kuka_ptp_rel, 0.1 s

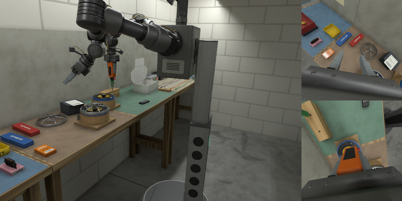R joints 111 12 -115 90 -69 21 94, 552 -113 268, -1 0 -100, -96 27 1, 42. L joints 121 58 -125 135 -76 -39 5, 513 421 304, 66 24 -71, 34 -94 0, 50. Torso joints 870. Base. Camera -191 1304 531, 29 -91 -29, -95 -31 3

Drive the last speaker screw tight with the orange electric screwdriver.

R: PTP_REL {A1 -0.66, A2 0.03, A3 -0.12, A4 0.00, A5 0.27, A6 -0.66, A7 0.03}
R: GRIP(29.8)
L: PTP_REL {A1 0.04, A2 -0.06, A3 -0.03, A4 0.10, A5 -0.09, A6 -0.01, A7 0.19}
